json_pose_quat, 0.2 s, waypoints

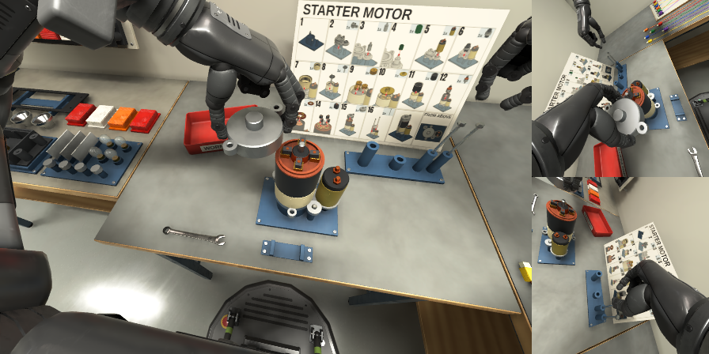R 462 -272 1064, 0 0 -100, 56 83 0, 7, tips 15 31 124, 16 62 126, 6 43 74, -10 41 66, -22 39 60. L 350 70 1062, 0 -1 -100, -36 93 0, 74, tips 15 -1 124, 24 -90 125, 6 -90 125, -10 -43 56, -22 -41 50. Base. Camera 139 13 1267, 53 12 -84, 17 -98 -3
{"right": {"position": [0.462, -0.272, 1.064], "rotation": [0.000, 0.295, 0.955, 0.001], "gripper": 0.007, "thumb": [0.015, 0.031, 0.124], "index": [0.016, 0.062, 0.126], "middle": [0.006, 0.043, 0.074], "ring": [-0.010, 0.041, 0.066], "little": [-0.022, 0.039, 0.060]}, "left": {"position": [0.350, 0.070, 1.062], "rotation": [0.002, 0.185, -0.983, 0.002], "gripper": 0.074, "thumb": [0.015, -0.001, 0.124], "index": [0.024, -0.090, 0.125], "middle": [0.006, -0.090, 0.125], "ring": [-0.010, -0.043, 0.056], "little": [-0.022, -0.041, 0.050]}, "base": [0.000, 0.000, 0.000]}

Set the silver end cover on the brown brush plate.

{"right": {"position": [0.462, -0.272, 1.063], "gripper": 0.008, "index": [0.015, 0.062, 0.126], "ring": [-0.010, 0.041, 0.065]}, "left": {"position": [0.352, 0.046, 1.070], "rotation": [0.002, 0.266, -0.964, 0.006], "gripper": 0.059, "thumb": [0.016, -0.018, 0.125], "index": [0.023, -0.081, 0.125], "middle": [0.006, -0.082, 0.124]}}
